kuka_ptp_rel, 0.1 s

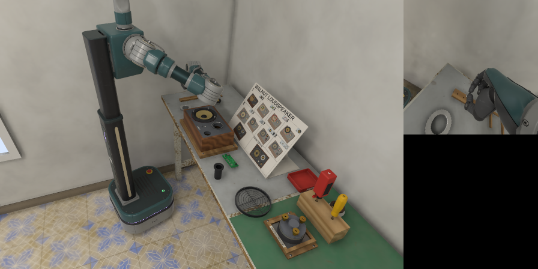R joints 55 49 -81 124 66 -46 -6, 378 11 112, 2 9 -100, 21 97 9, 0, tips 18 35 107, 19 53 109, 6 45 64, -10 42 57, -22 41 52. Torso joints 771. Base. Camera -392 -1242 898, 47 63 -62, 82 -57 3

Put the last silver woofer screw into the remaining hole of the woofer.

PTP_REL {A1 0.38, A2 4.13, A3 0.79, A4 2.19, A5 3.18, A6 0.35, A7 -2.50}
GRIP(0.1)
